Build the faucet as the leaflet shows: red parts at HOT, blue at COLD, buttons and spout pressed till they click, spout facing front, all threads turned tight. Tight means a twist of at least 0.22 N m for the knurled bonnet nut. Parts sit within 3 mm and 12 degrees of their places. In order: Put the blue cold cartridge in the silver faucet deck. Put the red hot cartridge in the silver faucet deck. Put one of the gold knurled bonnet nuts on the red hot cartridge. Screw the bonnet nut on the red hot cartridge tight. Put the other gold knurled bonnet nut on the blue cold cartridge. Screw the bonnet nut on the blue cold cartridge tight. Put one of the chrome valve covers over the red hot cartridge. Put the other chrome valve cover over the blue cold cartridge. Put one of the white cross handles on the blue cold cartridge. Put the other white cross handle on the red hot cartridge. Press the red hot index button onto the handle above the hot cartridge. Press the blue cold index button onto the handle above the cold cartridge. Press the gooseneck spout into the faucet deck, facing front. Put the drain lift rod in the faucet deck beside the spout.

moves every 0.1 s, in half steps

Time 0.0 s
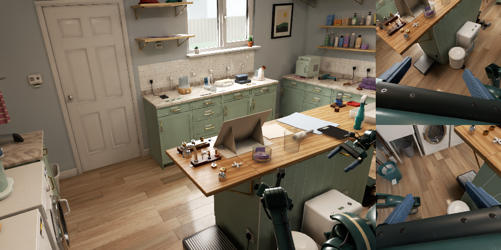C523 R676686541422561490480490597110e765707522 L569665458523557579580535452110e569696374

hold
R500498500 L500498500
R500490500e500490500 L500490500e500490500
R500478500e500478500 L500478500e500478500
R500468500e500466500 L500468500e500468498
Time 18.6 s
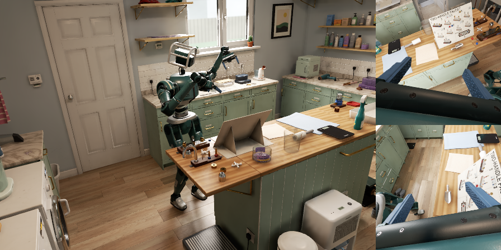C523 R541633726563561547565491425110e454653699 L594611850519557420406535503110e552643924

hold
hold
hold
hold
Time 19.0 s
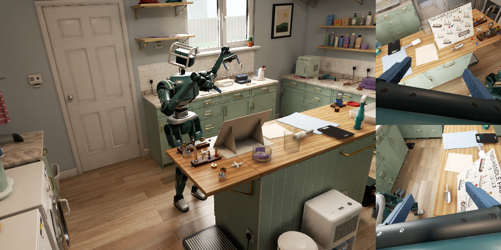C523 R540633725563561547565490425110e454653699 L594611850519557420406535503110e553643923

hold
R497500494500508502500
R491500489498516504500
R485502483498522504500
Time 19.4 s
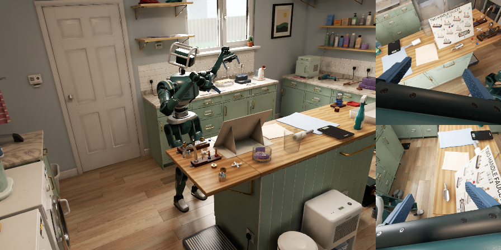C523 R539633724566563541559491420110e452653699 L594611850519557420406535503110e553643923

R482502476497528506500
R480502474497534508500
R480500474497536508500
R478500474497536508500
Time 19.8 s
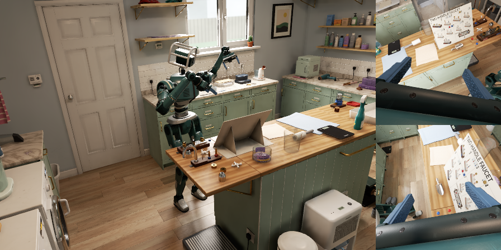C523 R535633718571567523538492408110e445650698 L594611850519557420406535503110e553643923

R478502472499536510500
R478502472499536510500
R476502472499536510500
R476502474499536508500
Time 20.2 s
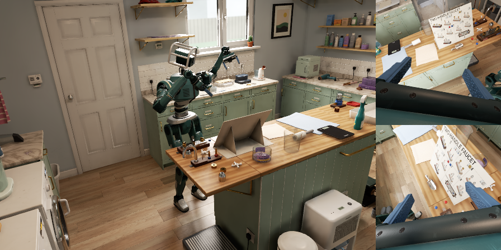C523 R530633712569572504512494401110e440646697 L594611850519557420406535503110e553643923

R476502474501536508500
R476508474501536510500
R474514474501536510500
R474522476503534508500
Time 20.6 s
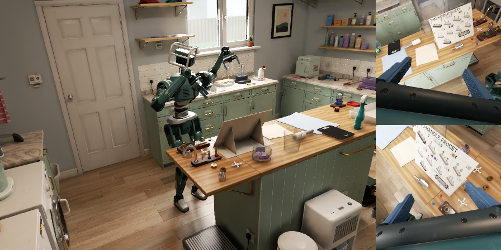C523 R525636707563576487485495401110e437643697 L594611850519557420406535503110e553643923

R474530476503534508500
R474544476503536508500
R474552476503536508500
R472558475505534508500
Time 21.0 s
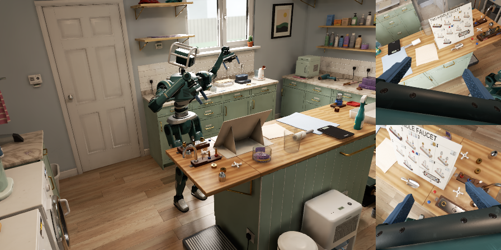C523 R519645702553580473460496409110e432645698 L594611850519557420406535503110e553643923

R472560475505534507500
R472562475505536507500
R474562478505536507500
R474562478505536507500
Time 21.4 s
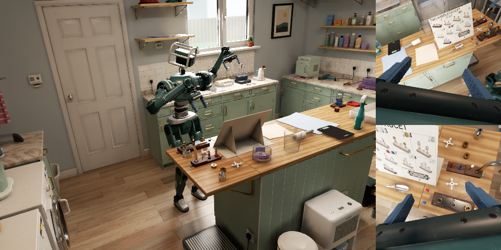C523 R513659696541584464437498422110e428649699 L594611850519557420406535503110e553643923

R472562479507536507500
R472564479508534505500
R474562478508534505500
R476556480508532505500
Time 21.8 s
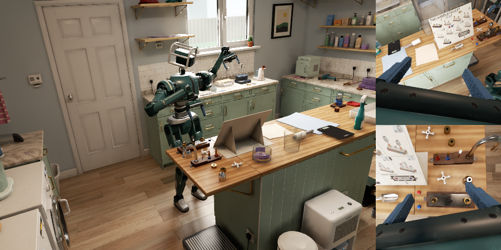C523 R507672692528588461419499441110e424653700 L594611850519557420406535503110e553643923

R477550484506530503500
R481540488504522502500
R489526491504514502500
R494512495502508500500
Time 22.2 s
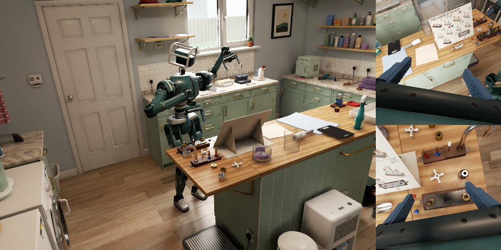C523 R504680689521589460411500454110e423656701 L594611850519557420406535503110e553643923

hold
hold
hold
R508500481498500500460
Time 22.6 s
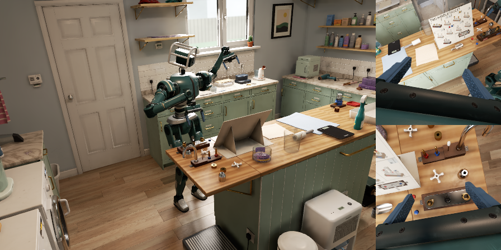C523 R504680689521589460411500454110e422656701 L594611850519557420406535503110e553643923

R518500459498500500460
R527504440498500500460
R535508427496500498460
R537522419494502497460
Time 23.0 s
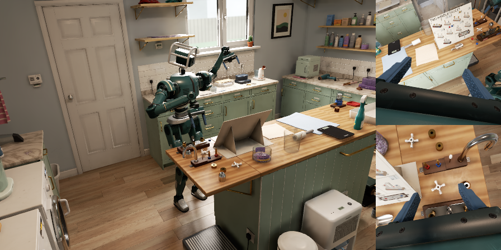C523 R510681675521588458411500455078e426657700 L594611850519557420406535503110e553643923

R537536417494502497460
R533552423494502497460
R530564428494500497468
R528574436494500497500
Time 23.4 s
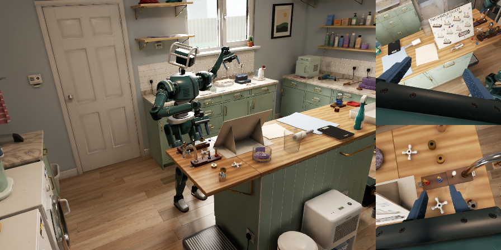C523 R517693659522587455410499456042e433660700 L594611850519557420406535503110e553643923

R525578444
R522574452496500498500
R520564458496500498500
R513550467496500498500
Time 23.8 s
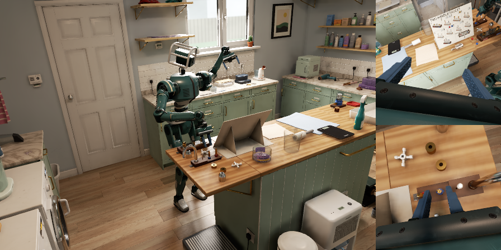C523 R521708649522586453410499456032e438666701 L594611850519557420406535503110e553643923

R510534479
R505516490
hold
hold
R500500500
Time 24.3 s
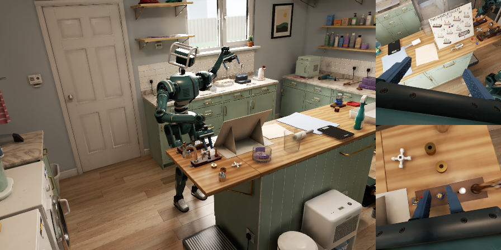C523 R522711647523585452410500456032e440667702 L594611850519557420406535503110e553643923

R500504500
R502518502
R502534504
R502544504
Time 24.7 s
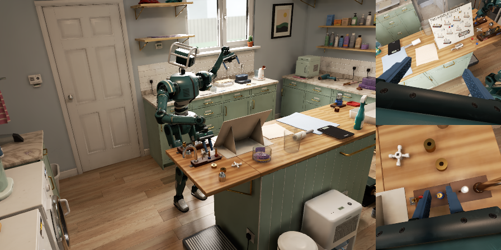C523 R522716647523585452410500456032e440669702 L594611850519557420406535503110e553643923

R502546502
R502540502
R500528502
R498516502
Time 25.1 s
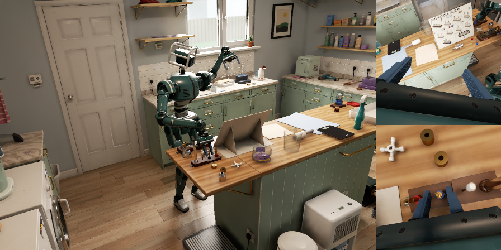C523 R523724648523585452410499456032e441672704 L594611850519557420406535503110e553643923

R500506500
hold
hold
R500498500500500500468
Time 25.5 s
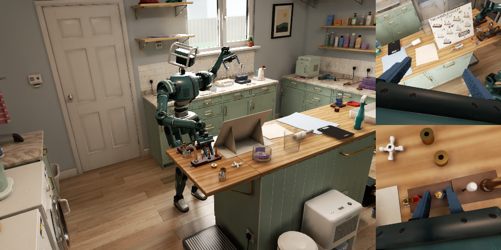C523 R523724648523585452410500456032e441672704 L594611850519557420406535503110e553643923

hold
hold
hold
hold
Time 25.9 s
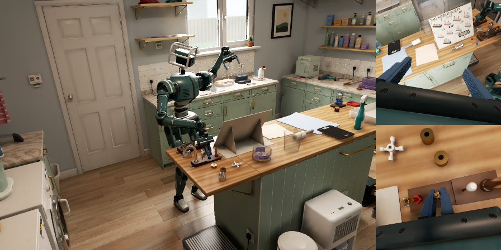C523 R523724648523585452410500456011e441672704 L594611850519557420406535503110e553643923

hold
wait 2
R498484502
R493466505
R480452518
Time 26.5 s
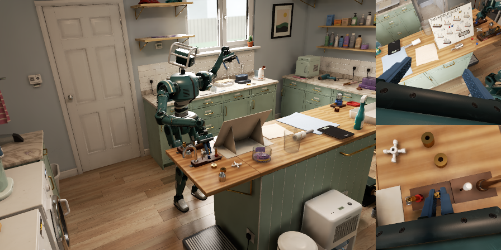C523 R522719649523585452410500456010e440671703 L594611850519557420406535503110e553643923

R465446533
R450442544e434470496
R441444553
R435452558502500500500
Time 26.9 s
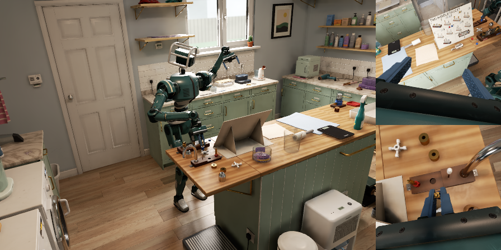C523 R512708657523584452410499456010e427666703 L594611850519557420406535503110e553643923

R430462564
R428476568
R426488570
R424496570
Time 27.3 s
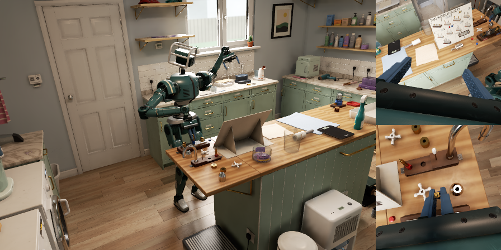C523 R495702673523584452410499456010e410660707 L594611850519557420406535503110e553643923

R424500568502502500500
R430502564
R439502557502500500500
R458510538
